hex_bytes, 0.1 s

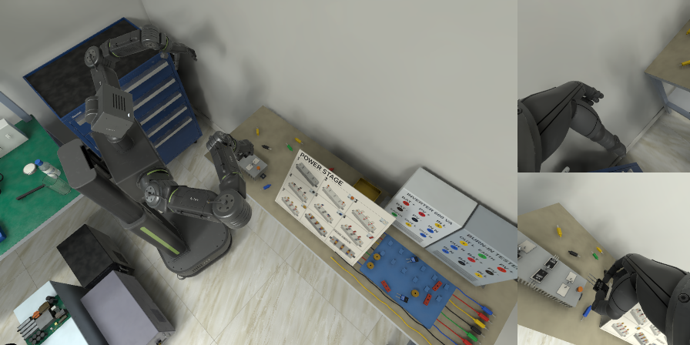R -121 1023 630, 7 99 -10, 78 0 63, 8, tips 15 24 91, 15 53 91, 5 38 54, -8 35 49, -18 34 45. L -396 899 1063, 0 100 0, -82 0 -57, 81, tips 13 10 103, 18 -89 104, 3 -90 105, -11 -90 102, -24 -88 86. Base. Camera 1211, -6 88 47, 100 7 0

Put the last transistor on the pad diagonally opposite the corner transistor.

800800800800800800FFF8008008008008008008008008008008008008008008008008008008008008000008008008008008008008008008008008008008008008007F68557FB
